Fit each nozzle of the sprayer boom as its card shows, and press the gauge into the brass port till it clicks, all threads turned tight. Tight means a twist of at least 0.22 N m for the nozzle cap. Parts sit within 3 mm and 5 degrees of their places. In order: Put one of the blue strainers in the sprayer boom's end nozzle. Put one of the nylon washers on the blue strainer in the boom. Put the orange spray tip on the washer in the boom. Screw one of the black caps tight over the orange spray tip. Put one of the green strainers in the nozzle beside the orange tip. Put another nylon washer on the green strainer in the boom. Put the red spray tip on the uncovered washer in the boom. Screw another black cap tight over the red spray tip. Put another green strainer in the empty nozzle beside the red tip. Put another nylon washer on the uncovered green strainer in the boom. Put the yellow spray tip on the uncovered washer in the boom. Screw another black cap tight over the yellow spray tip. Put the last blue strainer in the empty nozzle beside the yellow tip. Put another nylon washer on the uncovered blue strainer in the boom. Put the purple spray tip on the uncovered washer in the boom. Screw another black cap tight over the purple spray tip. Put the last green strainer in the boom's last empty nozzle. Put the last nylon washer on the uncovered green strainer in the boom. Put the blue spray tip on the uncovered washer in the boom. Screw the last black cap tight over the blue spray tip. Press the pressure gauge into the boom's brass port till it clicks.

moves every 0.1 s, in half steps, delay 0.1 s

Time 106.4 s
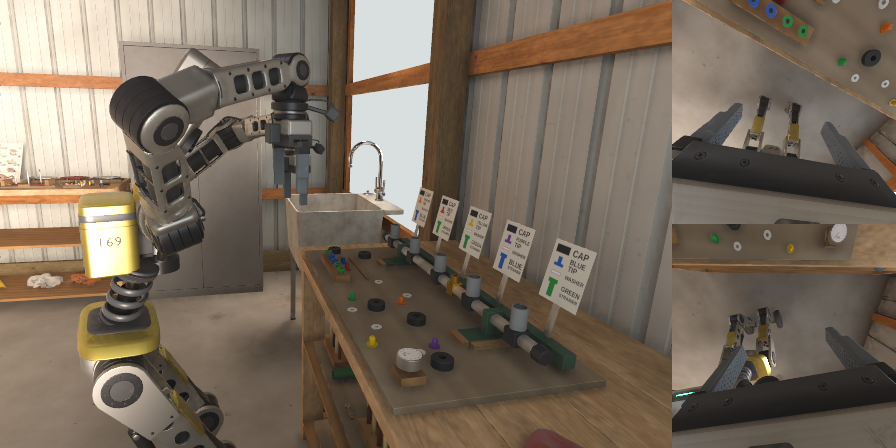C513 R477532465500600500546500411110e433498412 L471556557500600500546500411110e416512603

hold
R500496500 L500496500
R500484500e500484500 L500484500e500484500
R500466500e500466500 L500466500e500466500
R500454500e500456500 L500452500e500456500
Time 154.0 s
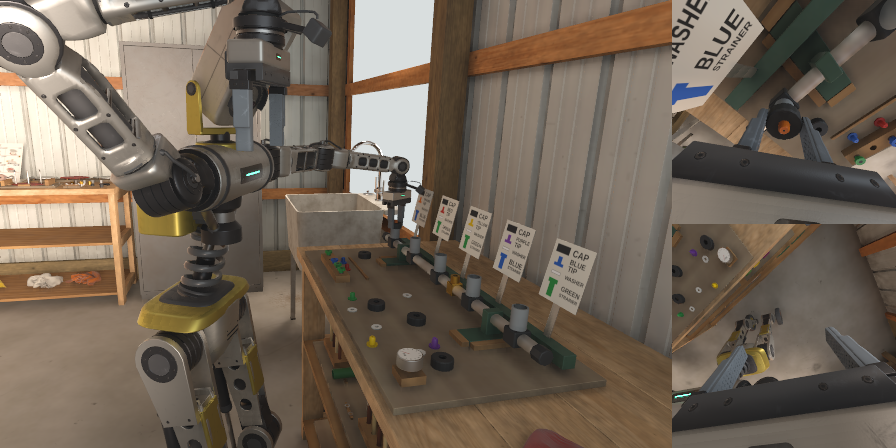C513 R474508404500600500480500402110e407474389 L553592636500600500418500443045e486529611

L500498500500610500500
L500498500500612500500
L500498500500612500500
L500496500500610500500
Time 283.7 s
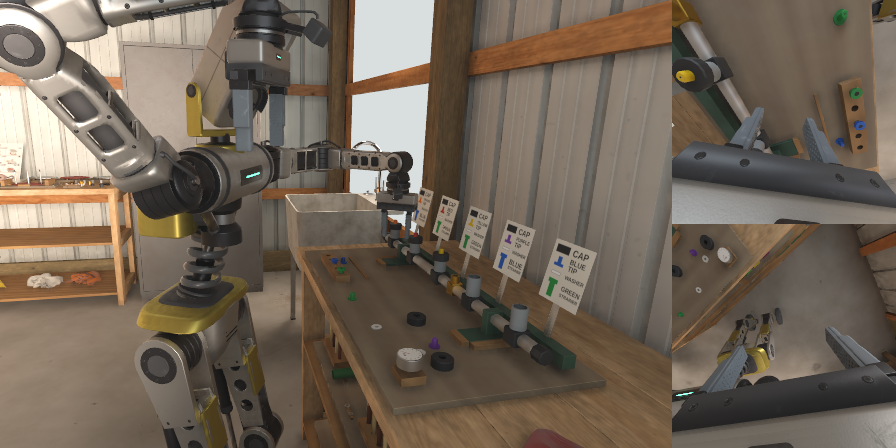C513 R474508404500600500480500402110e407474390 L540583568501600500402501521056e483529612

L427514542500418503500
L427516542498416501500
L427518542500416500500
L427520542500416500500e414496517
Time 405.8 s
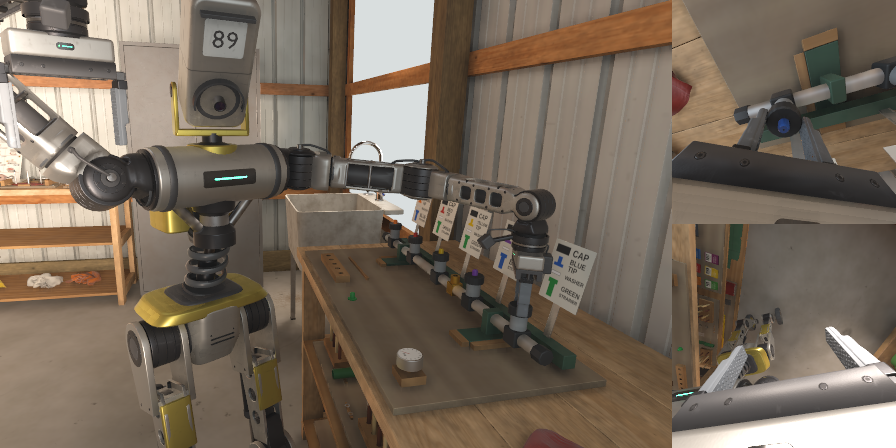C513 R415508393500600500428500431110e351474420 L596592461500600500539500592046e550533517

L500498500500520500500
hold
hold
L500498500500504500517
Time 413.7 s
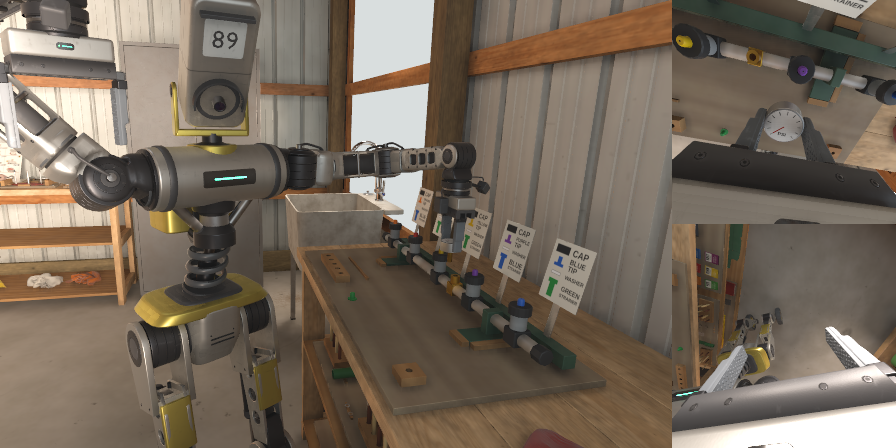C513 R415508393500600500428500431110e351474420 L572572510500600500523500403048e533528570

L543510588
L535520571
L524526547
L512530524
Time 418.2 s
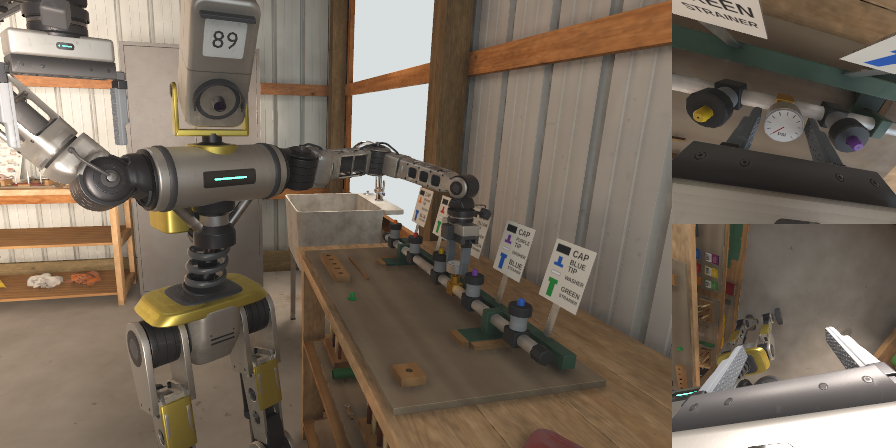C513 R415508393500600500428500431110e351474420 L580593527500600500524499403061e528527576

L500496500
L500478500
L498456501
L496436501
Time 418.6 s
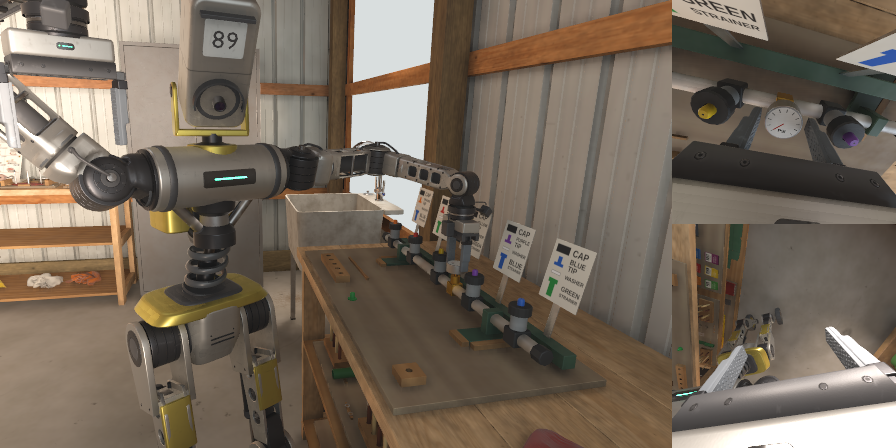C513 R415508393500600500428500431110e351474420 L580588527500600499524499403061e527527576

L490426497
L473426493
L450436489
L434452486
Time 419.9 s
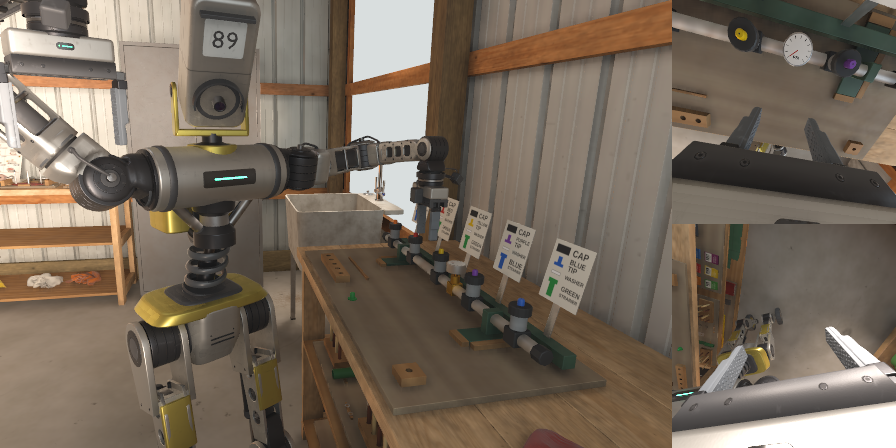C513 R415508393500600500428500431110e351474420 L558570522500600500524500403061e520524583

hold
L502502499
hold
hold
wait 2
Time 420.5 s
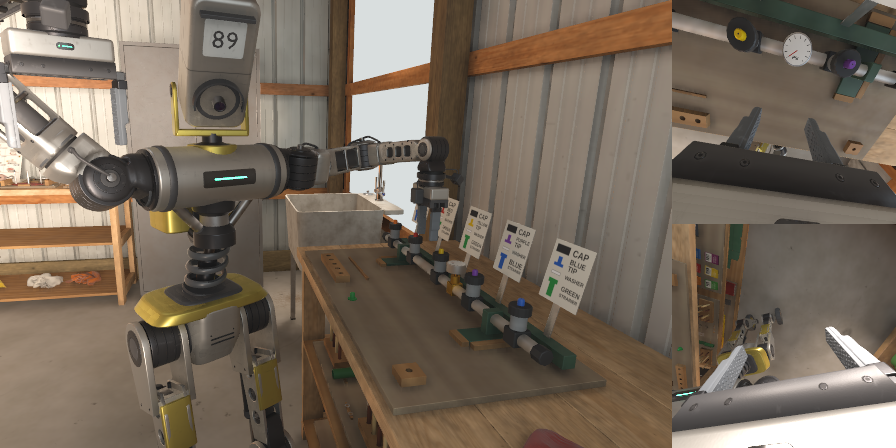C513 R415508393500600500428500431110e351474420 L558570522500600500524500403061e520524583

hold
hold
hold
hold
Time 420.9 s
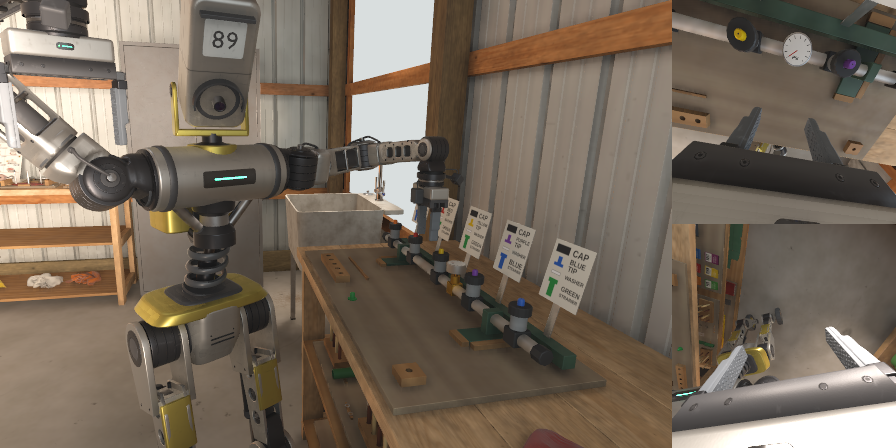C513 R415508393500600500428500431110e351474420 L558570522500600500524500403061e520524583

hold
hold
hold
hold
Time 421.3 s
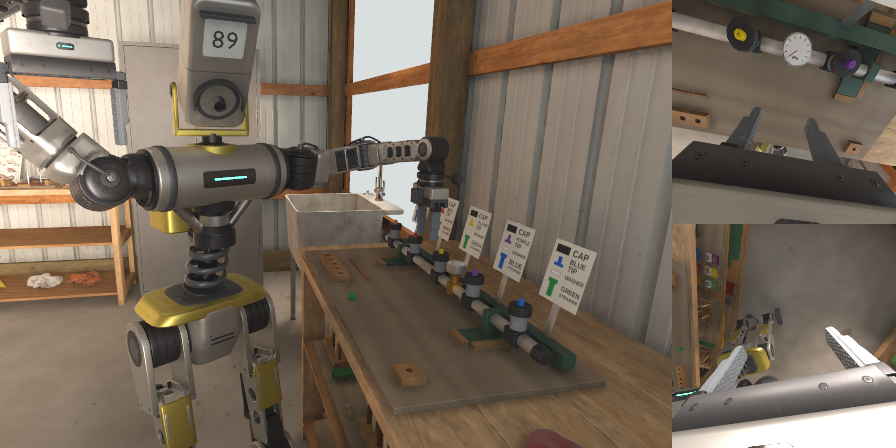C513 R415508393500600500428500431110e351474420 L558570522500600500524500403061e520524583

done
